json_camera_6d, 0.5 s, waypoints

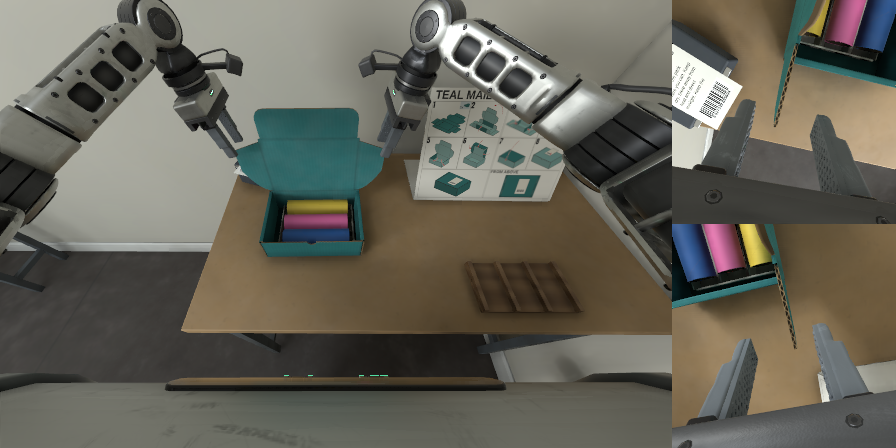R 109 -179 501, -20 55 81, -2 -83 56, 44. L -228 -177 498, 21 55 81, 2 82 -57, 44. Base. Head 0 55. Camera 534, 0 -57 -82
{"right": {"position": [0.109, -0.179, 0.501], "rotation": [-0.980, -0.098, -0.175, -0.017, -0.828, 0.560], "gripper": 0.044}, "left": {"position": [-0.228, -0.177, 0.498], "rotation": [0.977, -0.139, -0.162, 0.023, 0.824, -0.566], "gripper": 0.044}, "base": [0.000, 0.000, 0.000], "head": [-0.001, 0.961]}

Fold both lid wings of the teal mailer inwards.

{"right": {"position": [0.101, -0.161, 0.529], "rotation": [-0.980, -0.098, -0.175, -0.018, -0.827, 0.562], "gripper": 0.004}, "left": {"position": [-0.221, -0.159, 0.525], "rotation": [0.977, -0.140, -0.162, 0.024, 0.824, -0.567], "gripper": 0.000}, "base": [0.000, 0.000, 0.000], "head": [-0.001, 0.961]}
